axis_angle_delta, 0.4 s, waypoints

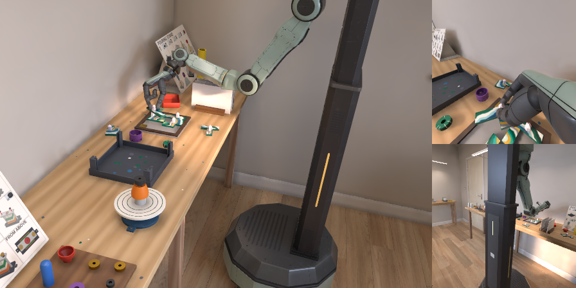R 659 150 900, -24 53 -81, 90 44 2, 2, tips 20 41 148, 22 70 150, 8 54 77, -13 51 68. Base. Camera -49 1693 1678, 22 -84 -49, -95 -30 8

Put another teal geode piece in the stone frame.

position: -1.7 3.1 -1.7; rotation: 0.02 0.00 1.00 26.6; gripper: 0.0; thumb: 0.1 0.7 -0.2; index: 0.1 -0.7 -0.2; middle: 0.0 0.0 0.0; ring: 0.0 0.0 0.0
base: 0.0 0.0 0.0
